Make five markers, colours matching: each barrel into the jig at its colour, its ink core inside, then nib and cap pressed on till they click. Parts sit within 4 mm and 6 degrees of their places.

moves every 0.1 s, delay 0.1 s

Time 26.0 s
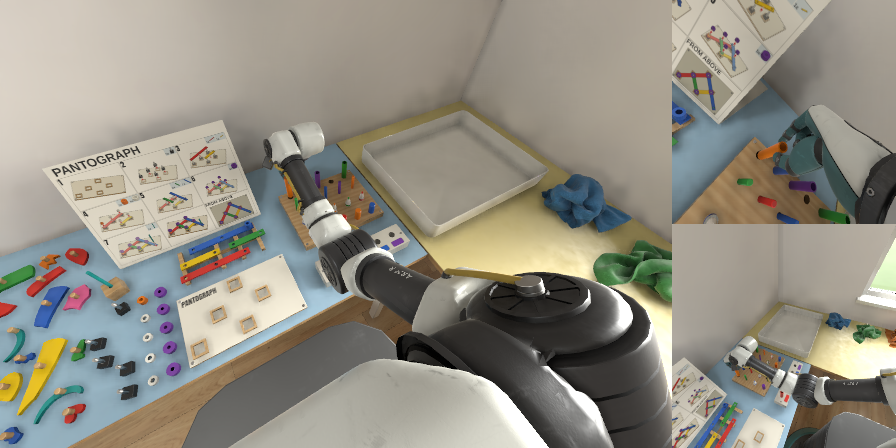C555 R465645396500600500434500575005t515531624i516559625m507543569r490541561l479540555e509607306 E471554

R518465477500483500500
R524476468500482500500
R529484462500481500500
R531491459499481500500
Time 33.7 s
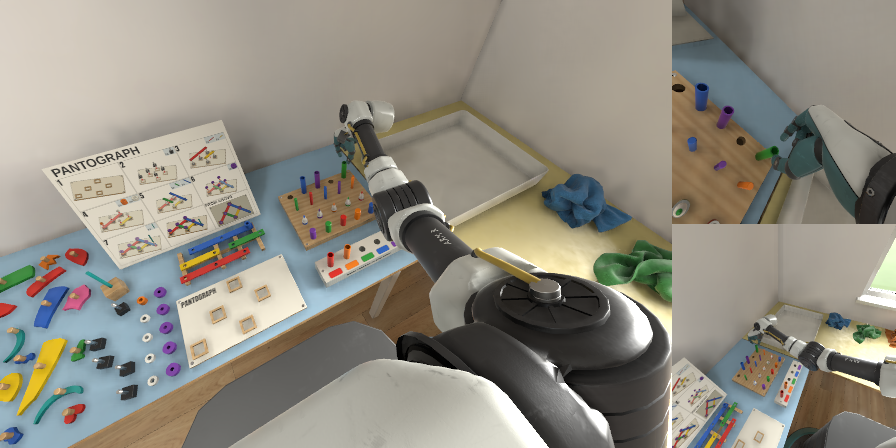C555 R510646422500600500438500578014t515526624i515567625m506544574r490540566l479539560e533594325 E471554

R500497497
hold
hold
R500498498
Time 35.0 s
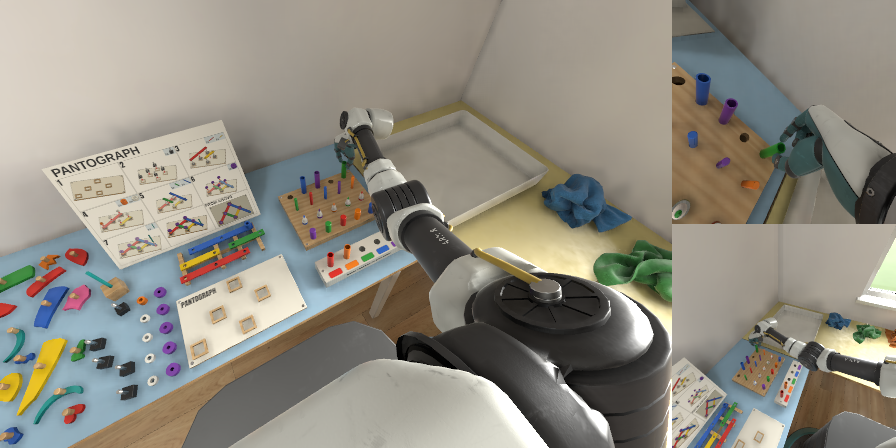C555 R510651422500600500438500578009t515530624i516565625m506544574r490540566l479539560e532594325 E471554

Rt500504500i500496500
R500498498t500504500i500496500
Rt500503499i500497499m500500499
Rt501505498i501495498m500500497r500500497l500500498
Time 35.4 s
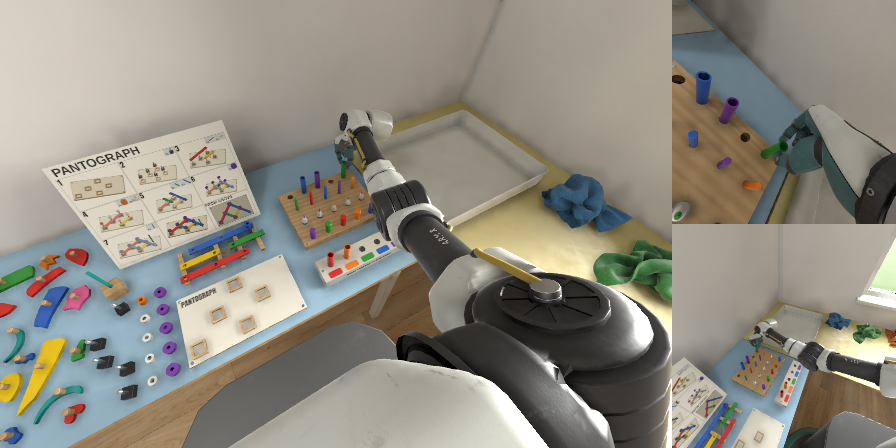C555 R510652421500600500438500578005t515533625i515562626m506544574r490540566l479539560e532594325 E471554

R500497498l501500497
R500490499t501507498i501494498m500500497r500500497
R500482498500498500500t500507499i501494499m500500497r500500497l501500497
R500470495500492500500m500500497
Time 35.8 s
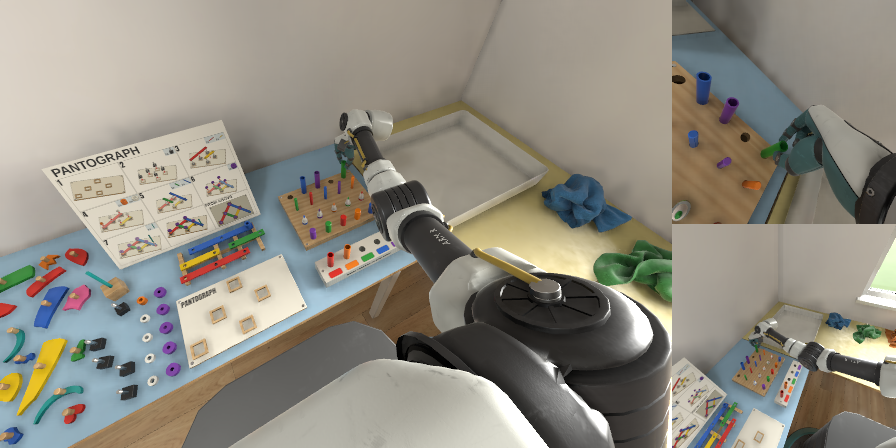C555 R510651421500600500438500578005t515533624i516561625m506544572r490540563l479539557e532594324 E471554

R501463490500487500500
R503462481500484500500m500500497r499501498l500501499
R504469470500483500500
R505476461500483500500
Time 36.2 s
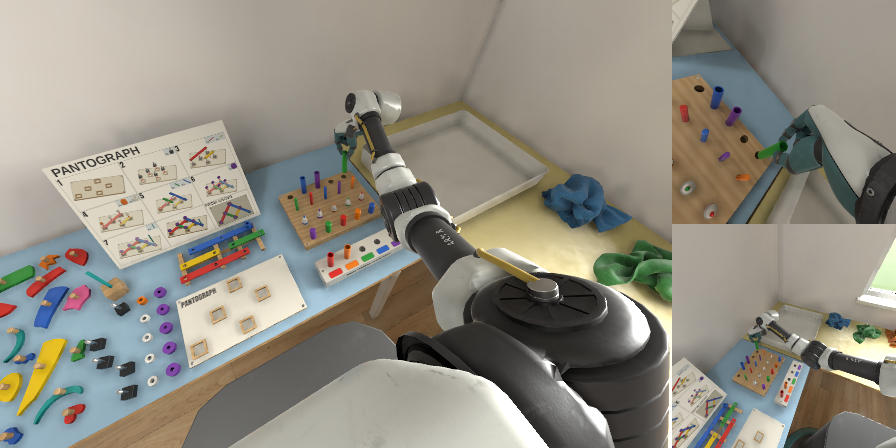C555 R511638418500600501425500567004t515534625i516562626m506544568r490540560l479539555e538595324 E471554

R506483457499483500500
R507488454499482500500
R506492453499482501500
R506495452499481501500
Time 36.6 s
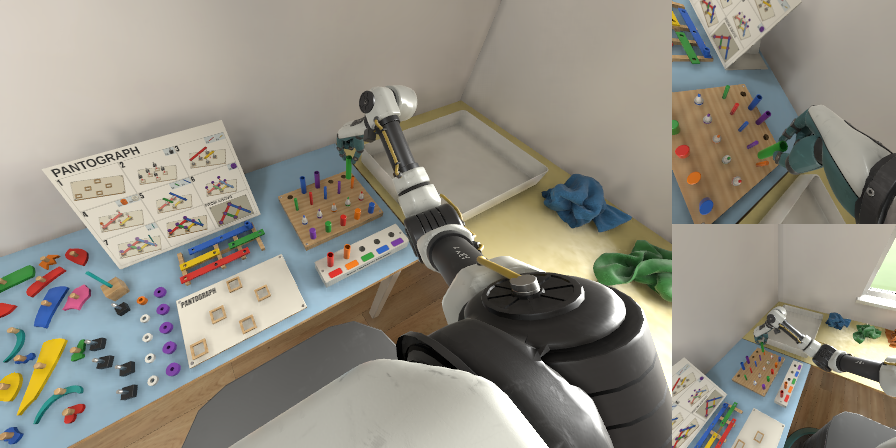C555 R513630400501600501411500545004t515534625i516562626m506544567r490541560l479540554e551603316 E471554

R507497452499481500500
R507500452499482500500
R506502452499482500500
R506504452499482500500
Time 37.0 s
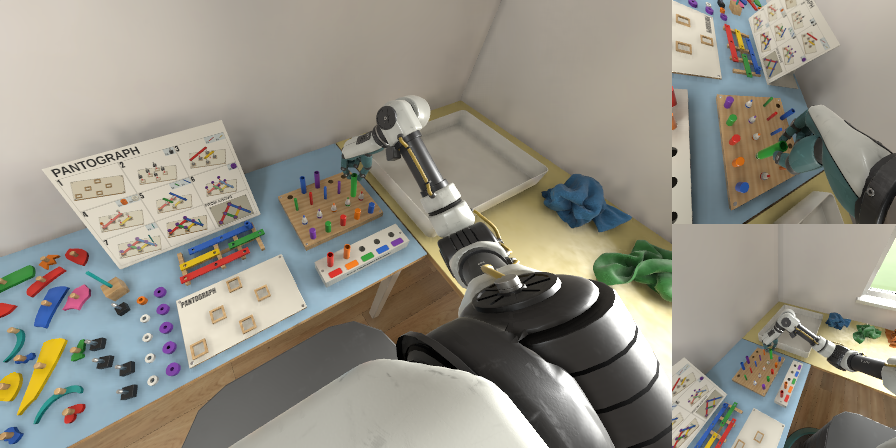C555 R516629380501600501402500520004t515534625i516562626m506544567r490541560l479540554e567606308 E471554

R506506452499482501500
R506508454498482501500
R506511455499482500500
R506513459499483500500
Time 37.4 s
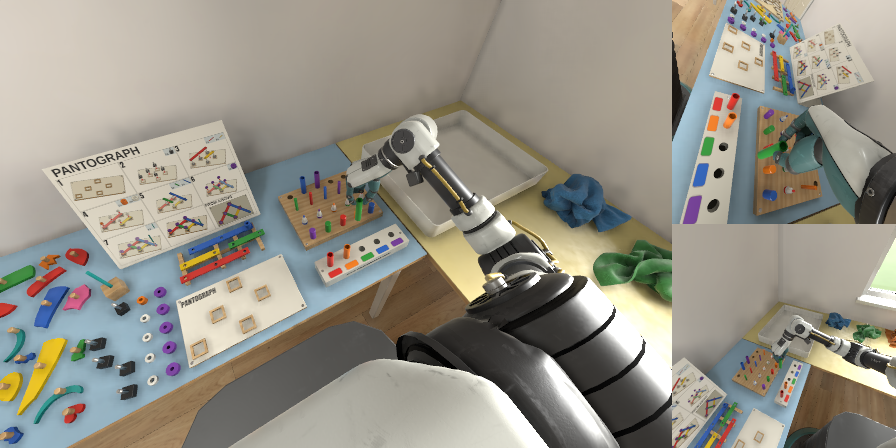C555 R519632360500600501400500492004t515534625i516562626m506544567r490541560l479540554e583602299 E471554

R505515464499485500500
R502514477499490500500
R500512488499494500500
R500508496
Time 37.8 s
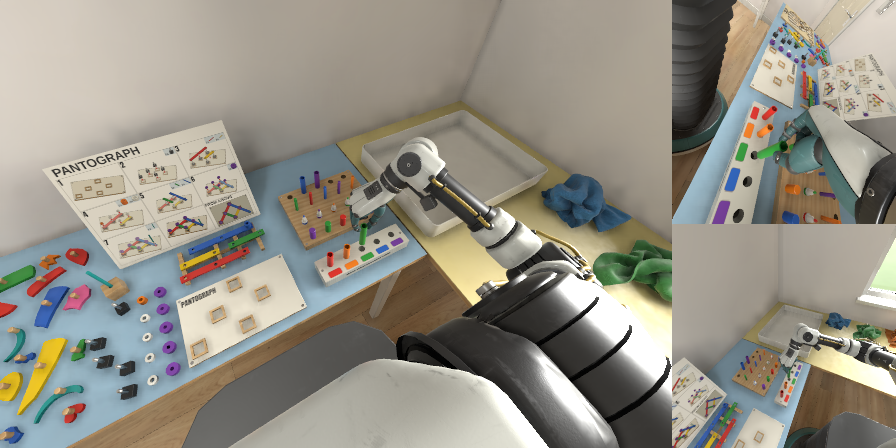C555 R521639346500600500404500471004t515534625i516562626m506544567r490541560l479540554e591600294 E471554

R500504499500499500500
R499500500
hold
hold
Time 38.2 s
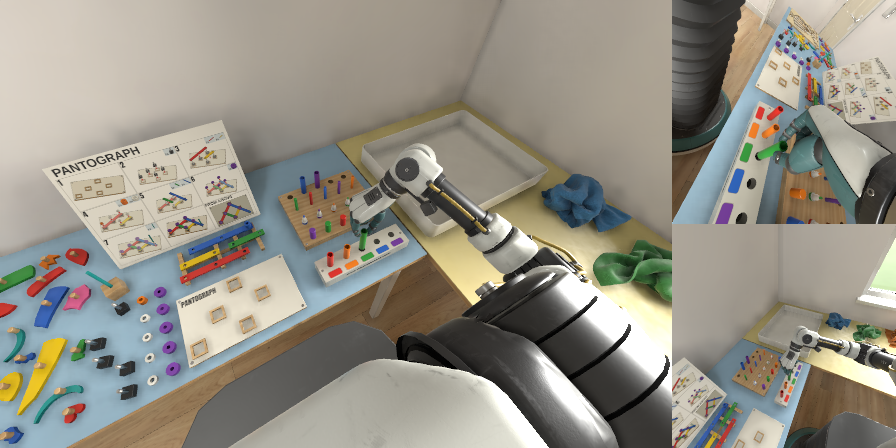C555 R521641345500600500405500469004t515534625i516562626m506544567r490541560l479540554e590602292 E471554

hold
Rt501506498r500501499l500501499
hold
R499499500
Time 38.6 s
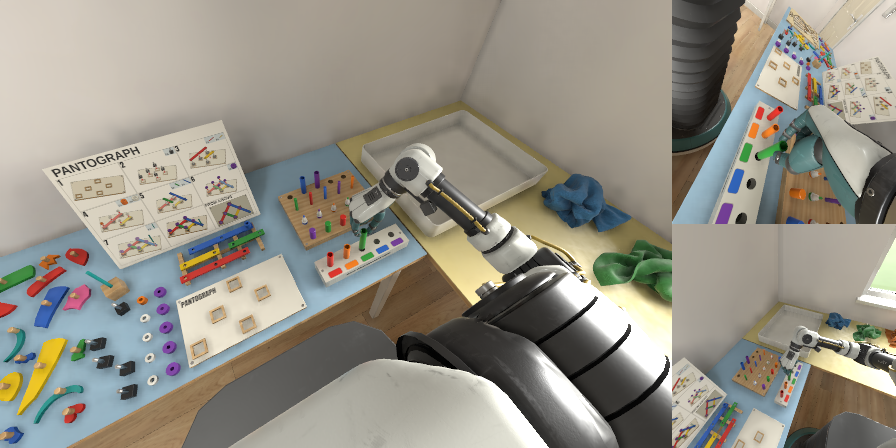C555 R521641345500600500405500469004t515534625i516562626m506544567r490541559l478541554e590602292 E471554

R499499501
hold
hold
R499499499
hold
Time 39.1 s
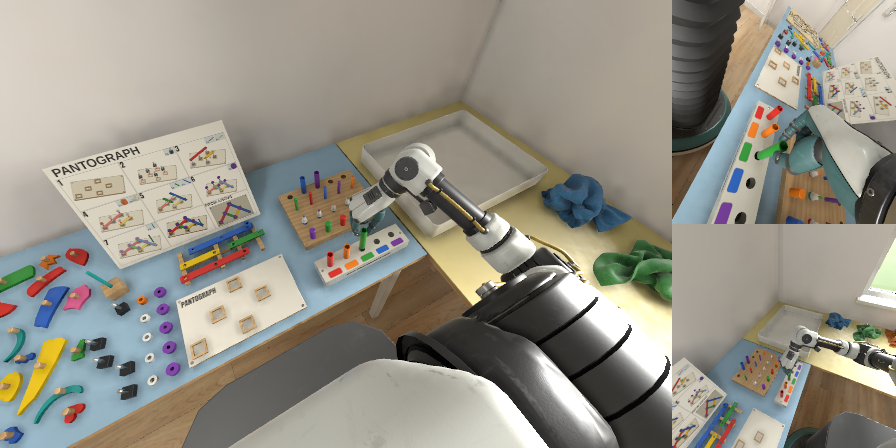C555 R521641345500600500405500469004t515534624i516562626m506544567r490542559l478541553e590602293 E471554

R499501499
R499504499
R499505499
R499504499
R500504499
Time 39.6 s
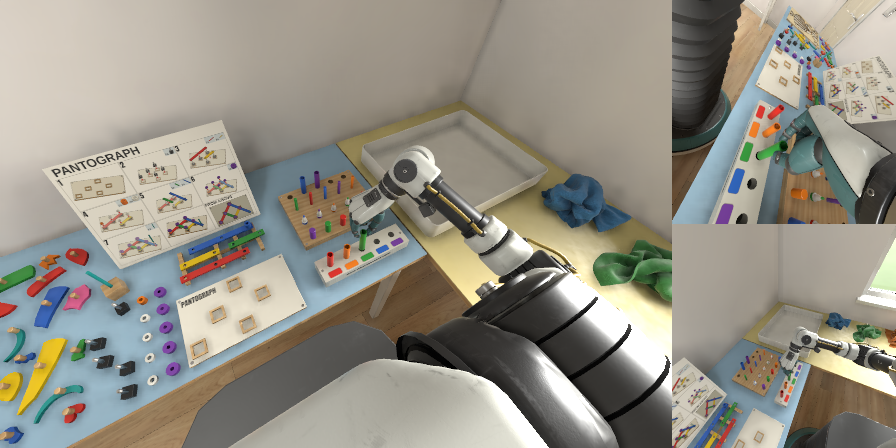C555 R521643345500600500405500469004t515534624i516562626m506544567r490542559l478541553e589603292 E471554

R500505499
R499504499
hold
hold
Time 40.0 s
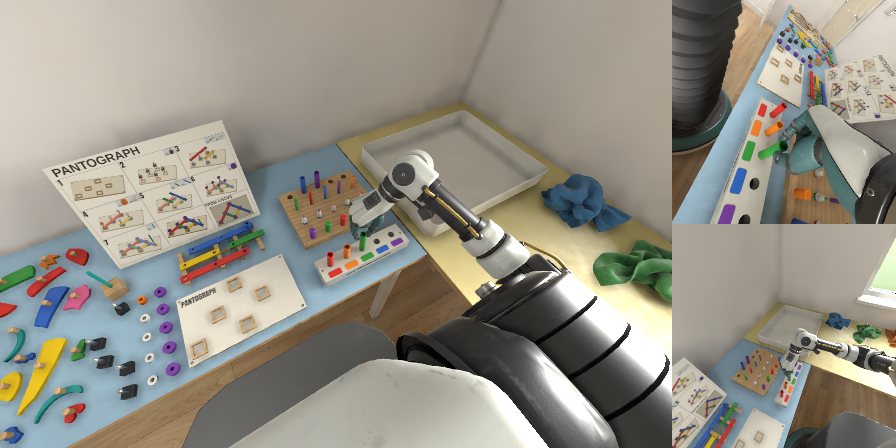C555 R521646345500600500405500469004t515534624i516562626m506544567r490542559l478541553e588605291 E471554

R499500500
R501506501499500502500
R502511501498500503500
R502511500
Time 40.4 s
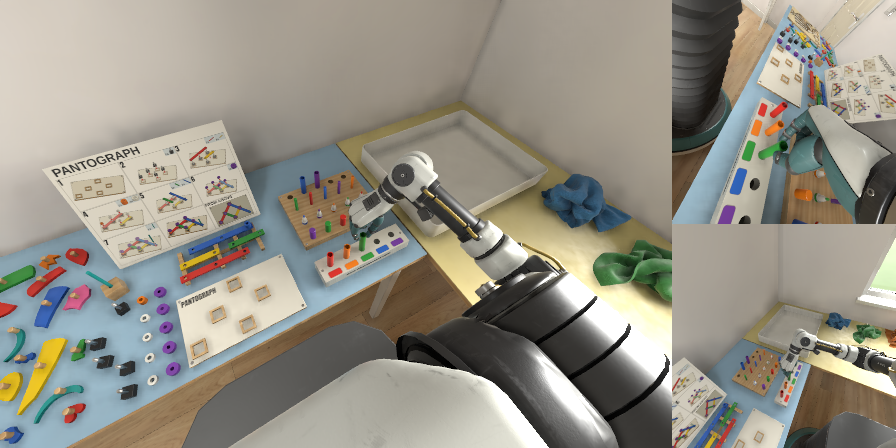C555 R521647345499600500405499469004t515534624i516562626m506544567r490542559l478541553e588605291 E471554

R500509499t501505499i500495499
R499505499t500502500i500498500
R499502499t500499500i500501500
Rt500497500i500503500
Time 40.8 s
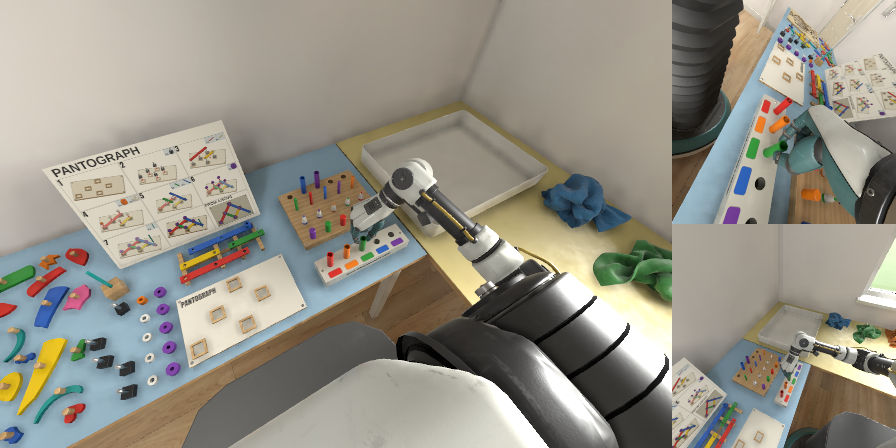C555 R522651345497600498405497469005t515533625i516562626m506544567r490542559l478541553e586607289 E471554

R500498500t500501500i500499500
R499492500500501500500t500499500i500501500
R499484500500503500500t500495500i500504500m500500502r500500502l500500502
R496474502500508500500r500498503
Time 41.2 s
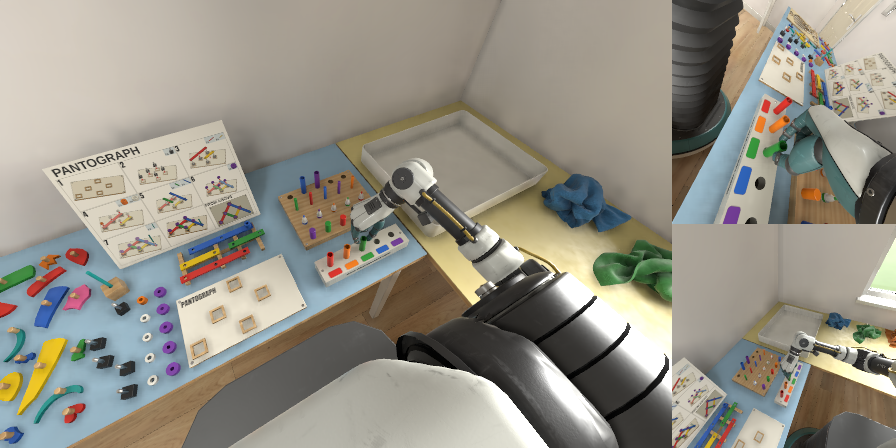C555 R522650345497600498405497469007t515532625i516563626m506544567r490542559l478541553e587606290 E471554

R493466507500514500500m500500502r500498504l501498503
R486467515500517500500m500500502r500498503l501498503
R480474523500517500500m500500502r500500502l501499503
R474482529500517499500m500500502r500500502l500500502
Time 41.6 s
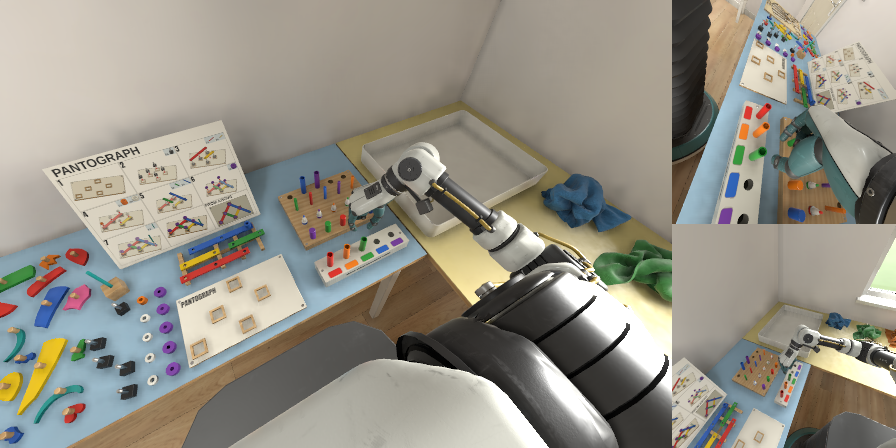C555 R519638349497600499401497487014t515527625i516567626m506544569r490539563l479539557e591600293 E471554

R473489532500517499500m500500502l500500502
R472493533501518499500m500500502r500500502
R472497533501518499500m500500502r500501501
R472500532501517499500m500500502r500501501
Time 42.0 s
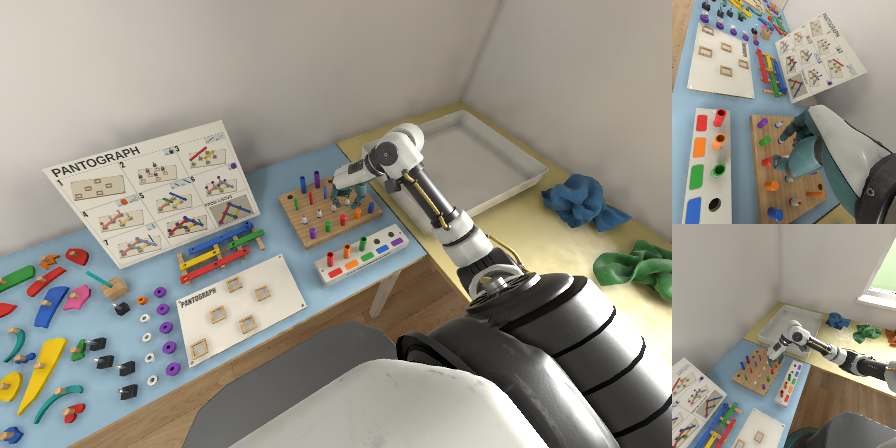C555 R508633363498600499401498514014t515527625i516568626m507544572r490539565l478539559e571612298 E471554

R472502532500517499500m500500502
R473503532501518499500
R473505532501518499500
R474507531501517499500
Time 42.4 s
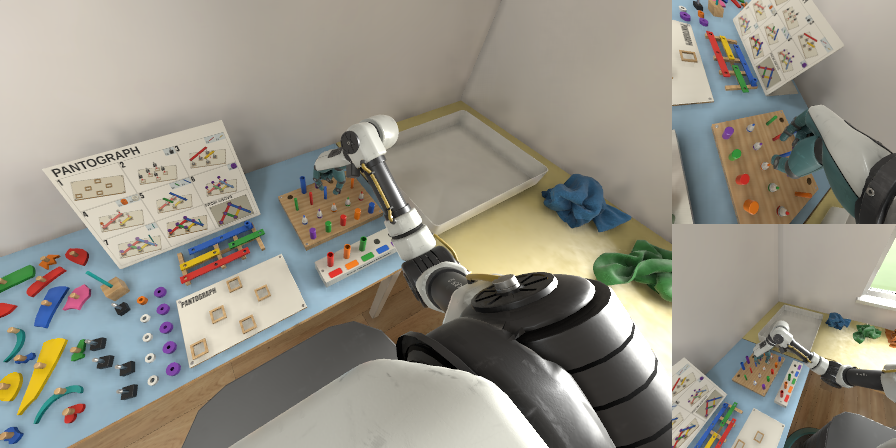C555 R497634377498600499408499539014t515527625i516568626m507544574r490540566l478539560e546616302 E471554

R474508531501517499500
R474509531501517499500
R474510531501518499500
R476512528502517499500
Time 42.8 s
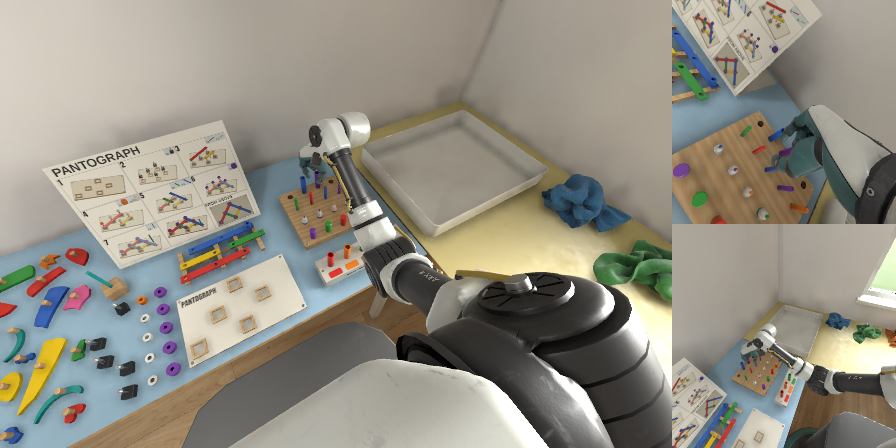C555 R485638391499600499421500562014t515527625i516568626m507544574r490540566l478539560e528613307 E471554

R479513525502515499500
R487512516501510499500
R493509508501506499500
R498506503
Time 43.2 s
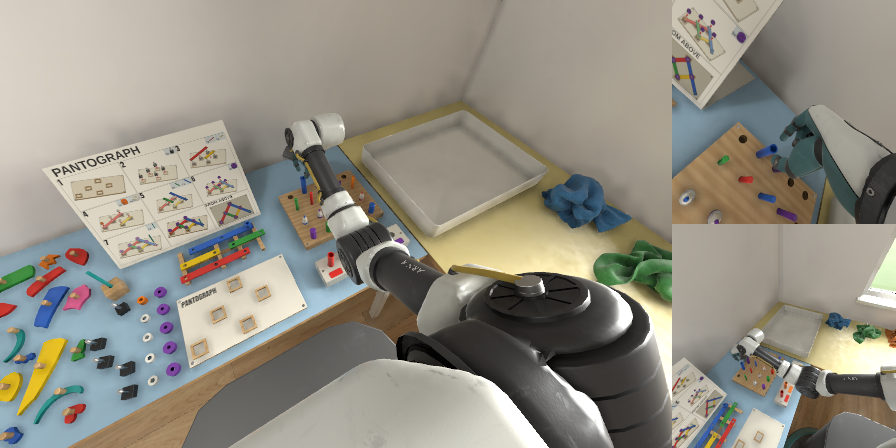C555 R477643402499600499435500576014t515527625i516568626m507544574r490540566l478539560e516607310 E471554

R499503500
hold
hold
hold
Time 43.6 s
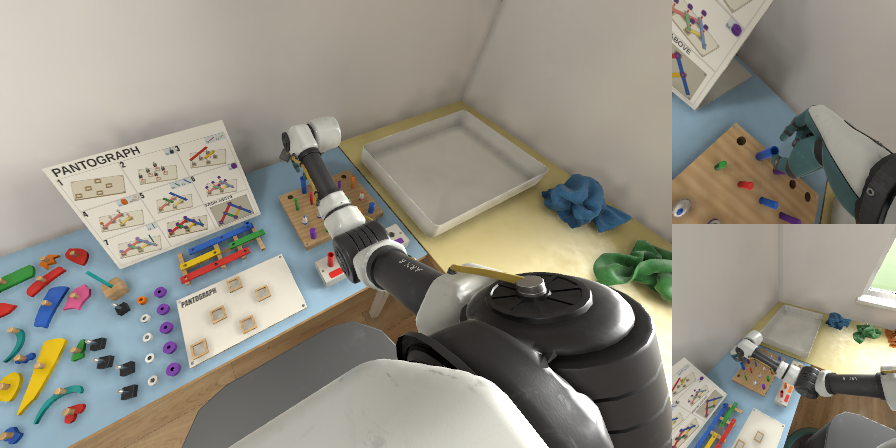C555 R476646403500600500438500578014t515527625i516568626m507544574r490540566l478539560e515606310 E471554

hold
hold
hold
R501498498
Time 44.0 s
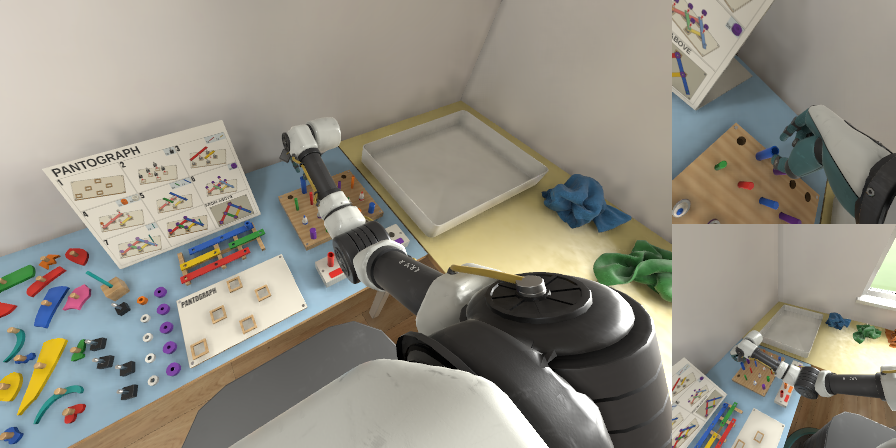C555 R476646403500600500438500578014t515527625i516568626m507544574r490540566l478539560e515606310 E471554

hold
hold
hold
hold
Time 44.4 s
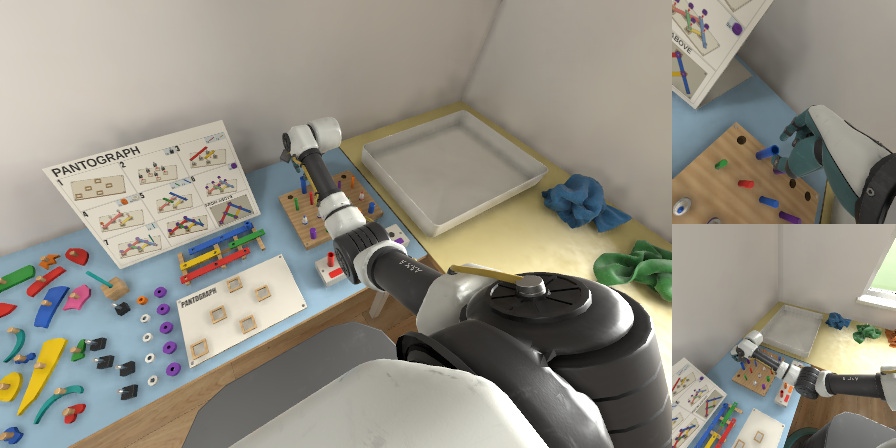C555 R476646403500600500438500578014t515527625i516568626m507544574r490540566l478539560e515607310 E471554

hold
hold
R500502499
R500506499
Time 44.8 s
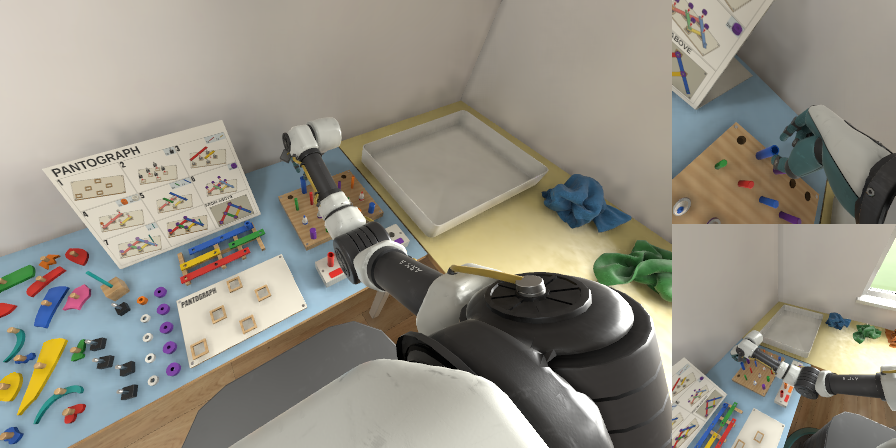C555 R476646403500600500438500578014t515527625i516568626m507544574r490540566l478539560e516607310 E471554

R499510499
R499512499t500506500i500493500
R499510499
R500506498t500506500i500492500
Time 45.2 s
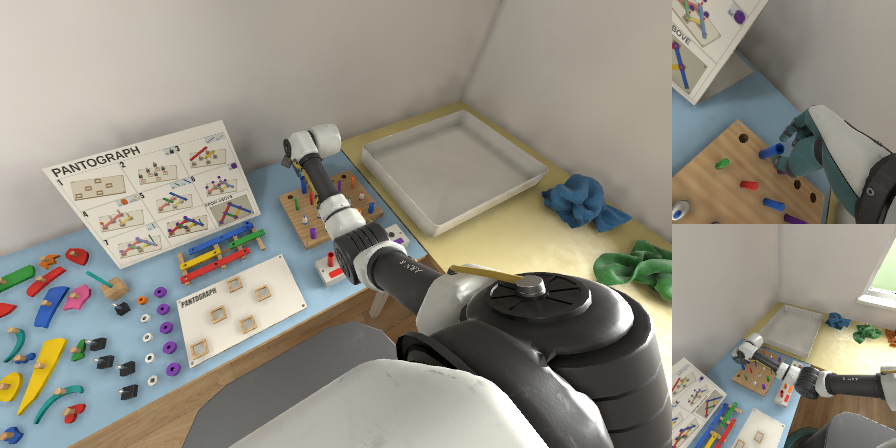C555 R476651403500600500438500578010t515530625i516564626m507544574r490540566l478539560e515607310 E471554

Rt500505500i501492500
Rt500503499i500495498
Rt501507498i501493497m500500498r500500498l500500498
Rm500500497r500500497l501500497
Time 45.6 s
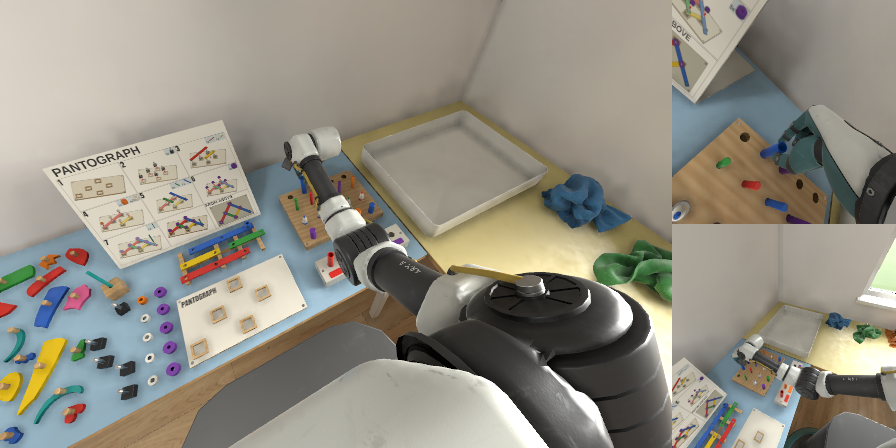C555 R476652403500600500438500578006t515531625i516560626m507544574r490540566l478539560e516607309 E471554

Rm500500497r500500497
R499497499t500506498m500500497r500500497l501501497
R499491499
R500482498500497500500m500500497r500501497l500500498
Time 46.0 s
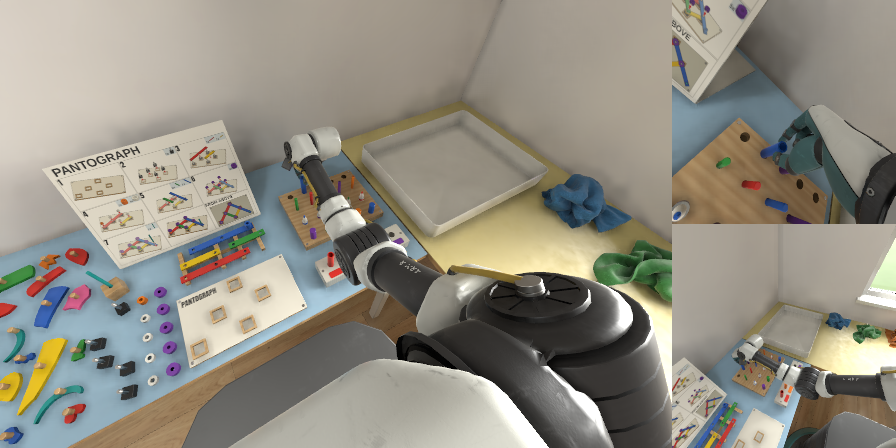C555 R476652403500600500438500578005t515532625i516560626m507544570r490540562l479540556e516607309 E471554

R503469496500491500500m500500497l500501498
R507462492500485500500
R515462486500482500500
R523470478500482500500
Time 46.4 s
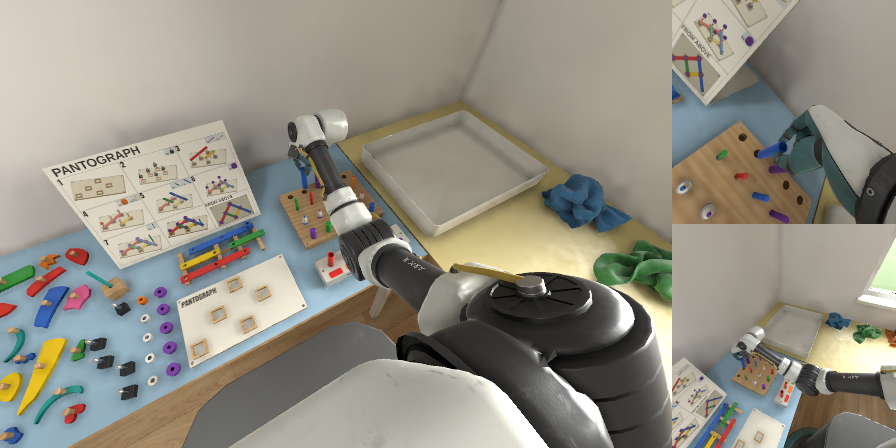C555 R478639401500600500426500567005t515532624i516560626m507544567r490541560l479541554e518606311 E471554

R529477473500481500500
R532483470499481500500
R532489469499481500500
R533493468499481500500
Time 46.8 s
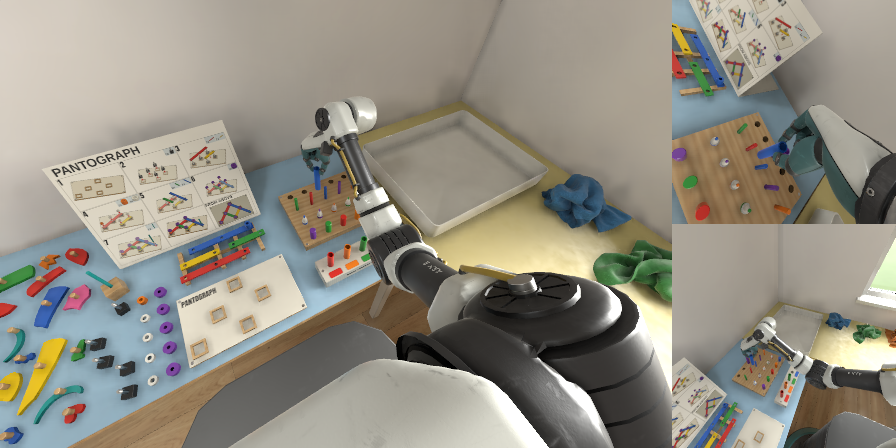C555 R491630390500600501410500544005t515532624i516560626m507544567r490541560l479541554e532610311 E471554

R533496468499481500500
R534498468499481500500
R534500469499482500500
R533502469499482500500
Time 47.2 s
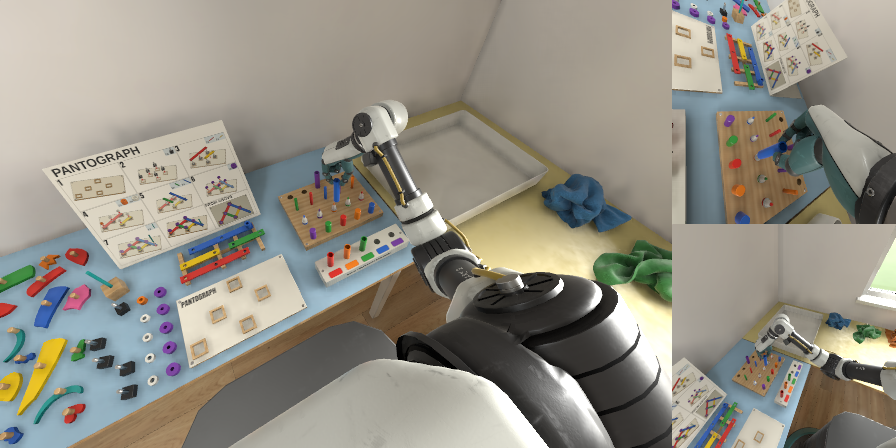C555 R505629377500600501402500518005t515532624i516560626m507544567r490541560l479541554e553611307 E471554

R533504468499481500500
R533505468499481501500
R533507469499481501500
R533510469499481500500
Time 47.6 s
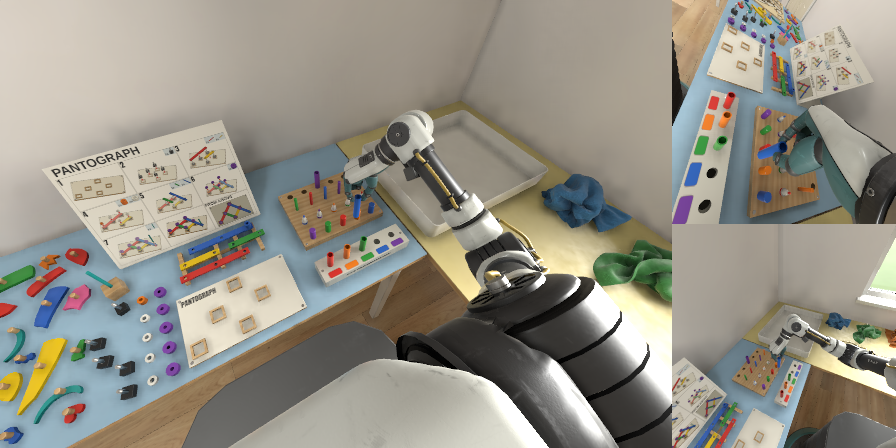C555 R519632364500600501401500490005t515532624i516560626m507544567r490541560l479541554e577605302 E471554

R530513472499482500500
R526515476500484500500
R517514483500489500500
R509512490499493500500
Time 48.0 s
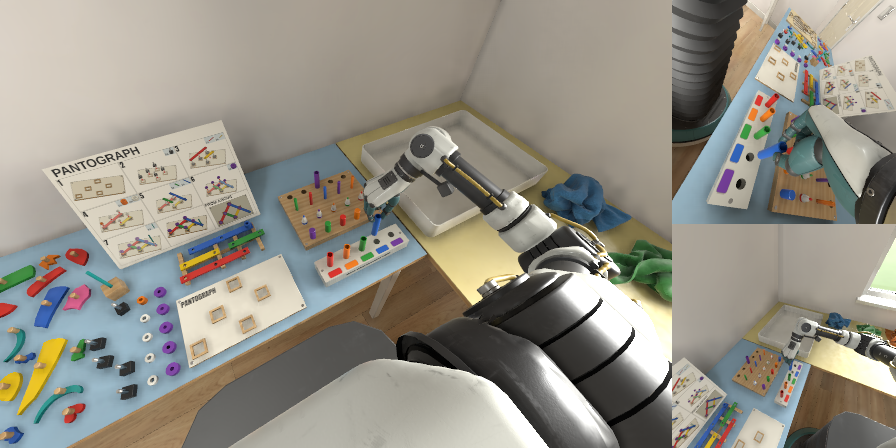C555 R531638353500600501406500465005t515532624i516560626m507544567r490541560l479541554e594593297 E471554

R503508496
R500504499
hold
hold
